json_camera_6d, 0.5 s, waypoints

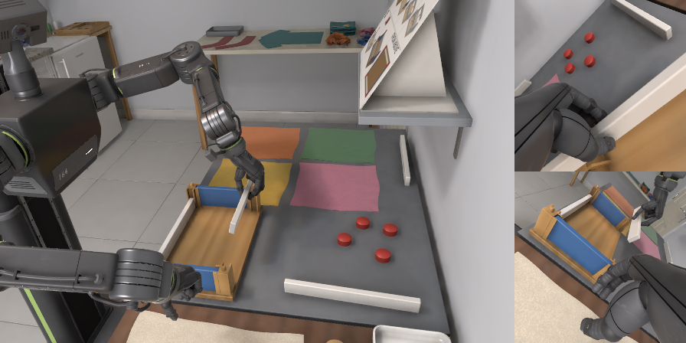R -143 245 747, 7 85 52, 26 -52 81, 33, tips 12 16 104, 20 62 106, 6 62 105, -9 34 55, -18 32 50. L -27 55 1041, -15 82 56, -97 -22 6, 9, tips 13 -28 104, 20 -49 106, 5 -50 105, -9 -36 47, -18 -35 43. Base. Camera 713, -7 -85 -52
{"right": {"position": [-0.143, 0.245, 0.747], "rotation": [-0.963, -0.075, 0.259, 0.260, -0.524, 0.811], "gripper": 0.033, "thumb": [0.012, 0.016, 0.104], "index": [0.020, 0.062, 0.106], "middle": [0.006, 0.062, 0.105], "ring": [-0.009, 0.034, 0.055], "little": [-0.018, 0.032, 0.050]}, "left": {"position": [-0.027, 0.055, 1.041], "rotation": [-0.177, 0.531, -0.829, -0.973, -0.223, 0.064], "gripper": 0.009, "thumb": [0.013, -0.028, 0.104], "index": [0.020, -0.049, 0.106], "middle": [0.005, -0.050, 0.105], "ring": [-0.009, -0.036, 0.047], "little": [-0.018, -0.035, 0.043]}, "base": [0.000, 0.000, 0.000]}

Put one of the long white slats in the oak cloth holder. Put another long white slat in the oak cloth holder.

{"right": {"position": [-0.143, 0.245, 0.746], "rotation": [-0.963, -0.076, 0.259, 0.259, -0.524, 0.811], "gripper": 0.033, "thumb": [0.013, 0.016, 0.104], "index": [0.020, 0.062, 0.106], "middle": [0.006, 0.062, 0.105], "ring": [-0.009, 0.034, 0.056], "little": [-0.018, 0.033, 0.050]}, "left": {"position": [-0.040, 0.096, 0.988], "rotation": [-0.166, 0.537, -0.827, -0.957, -0.290, 0.003], "gripper": 0.000, "thumb": [0.015, -0.046, 0.098], "index": [0.018, -0.038, 0.102], "middle": [0.005, -0.042, 0.102], "ring": [-0.009, -0.036, 0.047], "little": [-0.018, -0.034, 0.043]}, "base": [0.000, 0.000, 0.000]}
